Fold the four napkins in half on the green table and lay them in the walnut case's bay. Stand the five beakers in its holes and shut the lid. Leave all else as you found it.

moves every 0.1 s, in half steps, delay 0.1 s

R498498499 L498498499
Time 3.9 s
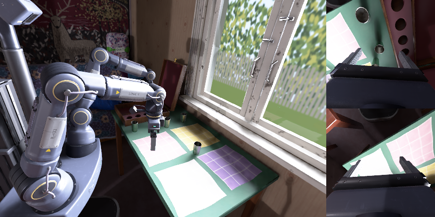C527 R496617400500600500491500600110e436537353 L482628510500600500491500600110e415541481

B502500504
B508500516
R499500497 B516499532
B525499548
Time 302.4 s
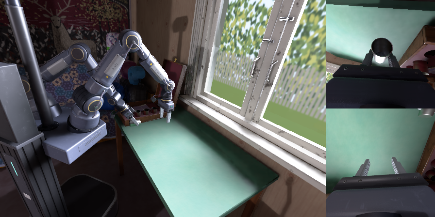C527 R511632475500600500445500584064e462516452 L466650489560580505462523590041e391536478

L507486490482482495500
L507486490481480496500
L506486492481480496500
L507486490479480495500
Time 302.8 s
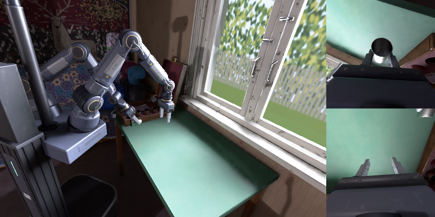C527 R511632475500600500445500584064e462516452 L467648487562579503451535579041e390536480

L507486490479478495500
L507488493478478497500
L507490490476478496500
L507492493476478496500
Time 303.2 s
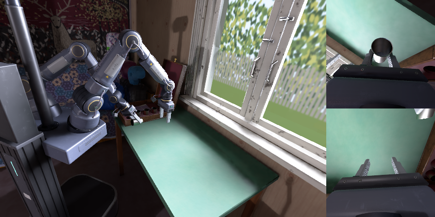C527 R511632475500600500445500584064e462516452 L469646485564577501441548564041e389535483

L506492492476476496500
L506492492475476497500
L503494492475478497500
L505494493473478496500
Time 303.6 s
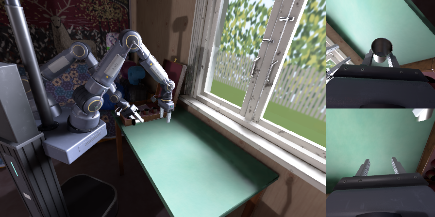C527 R511632475500600500445500584064e462516452 L471645484566575498433559544041e389536486

L503498495473476496500
L505498493472476498500
L505500493472478498500
L503500495472478498500
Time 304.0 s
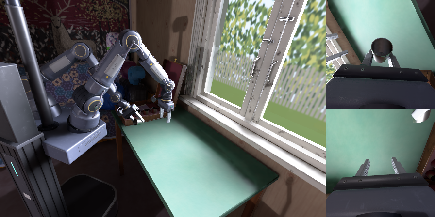C527 R511632475500600500445500584064e462516452 L473645483568574495429567520041e388537491

L505500493472478498500
L505500493471476500500
L503504492471476500500
L503504492471478500500
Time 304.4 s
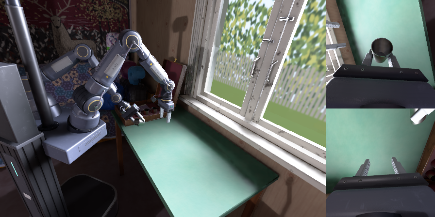C527 R511632475500600500445500584064e462516452 L474646482569572492428569494041e388540497

L503504495471480500500
L505504496471478500500
L505506493471478500500
L503506492473480501500e501522520
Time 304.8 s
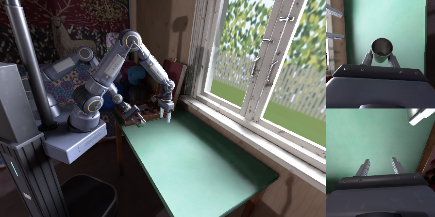C527 R511632475500600500445500584064e462516452 L475647481571569488432564465041e387546505

L505506493472480502500
L505508493472480502500
L505506493472482502500
L503508495474482502500
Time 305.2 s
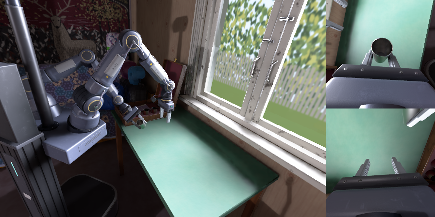C527 R511632475500600500445500584064e462516452 L477649480572568485436556447041e387549508

L503508495474482502500
L503506495474482502500
L503508495476484503500
L502506494478486504500
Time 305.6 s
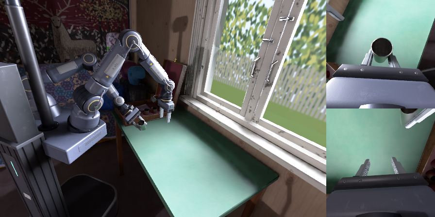C527 R511632475500600500445500584064e462516452 L478651479573566482444543429041e386555514

L501504496484490501500
hold
hold
hold
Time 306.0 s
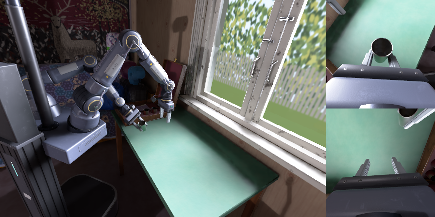C527 R511632475500600500445500584064e462516452 L478652478574565480447536423041e385559516

L498502496492496502500
L501506496483490503500
L503508495478486504500
L503506495481486504500
L501506496481488504500
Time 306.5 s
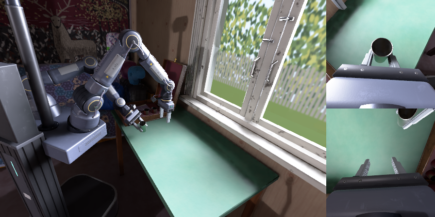C527 R511632475500600500445500584064e462516452 L479653478574564478452527417041e385563518

L501506496482490502500
L502506497483490503500
L502506497484490501500
L501504496486492503500
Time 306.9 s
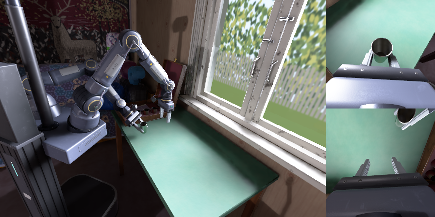C527 R511632475500600500445500584064e462516452 L480655477574563476459513410041e384569521

L499504497488492504500
L501504496489494502500
L501504496492494502500
L500502500493494500500
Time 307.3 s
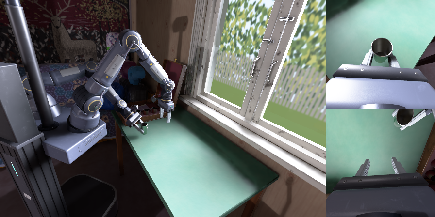C527 R511632475500600500445500584064e462516452 L480657476574562474463505407041e384571522

L499500497494496501500
L498500499494498501500
hold
hold
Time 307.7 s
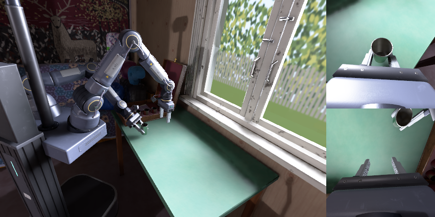C527 R511632475500600500445500584064e462516452 L481657476574561473466500406041e384573523

hold
L498500499
hold
L497502498
L496504499
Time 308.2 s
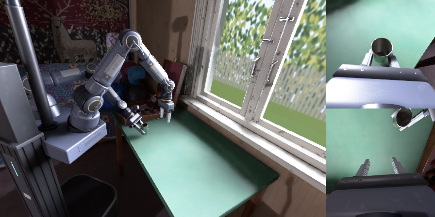C527 R511632475500600500445500584064e462516452 L481658476574561473466500406041e384573522

L497506501
L500506500
L498506499
L497508498
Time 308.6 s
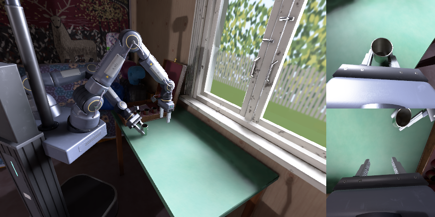C527 R511632475500600500445500584064e462516452 L481659476574561473466500406041e384575523

L497506501
L497504501
L497502501
L498502499
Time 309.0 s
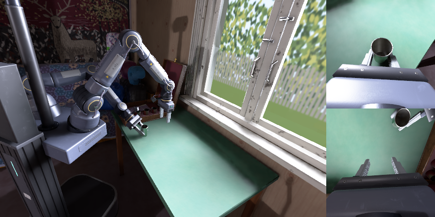C527 R511632475500600500445500584064e462516452 L481661476574561473466500406041e384576523

hold
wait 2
L497498498500500500517
hold
L498496499
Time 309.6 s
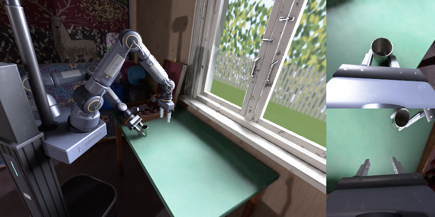C527 R511632475500600500445500584064e462516452 L481662476574561473466500406041e384577523

hold
hold
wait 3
L496498499
L494496501
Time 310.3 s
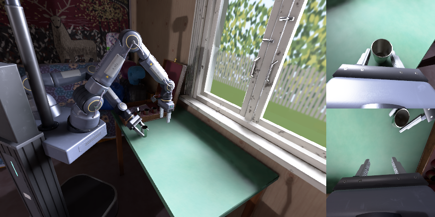C527 R511632475500600500445500584064e462516452 L481661476574561473466500406058e384577523

L492492502
L489490502
L486486503
L483484503
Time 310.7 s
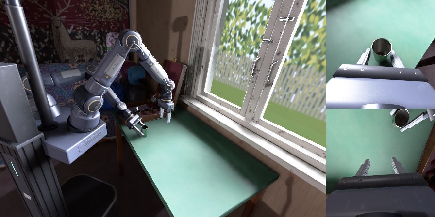C527 R511632475500600500445500584064e462516452 L480660477574561473466500406058e383576524

L482482505
L479480505
L478478507
L476478507
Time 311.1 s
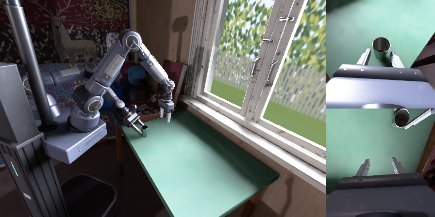C527 R511632475500600500445500584064e462516452 L476657478574561473466500406058e380573526

L476478507
L474480509
L473480511
L469478513
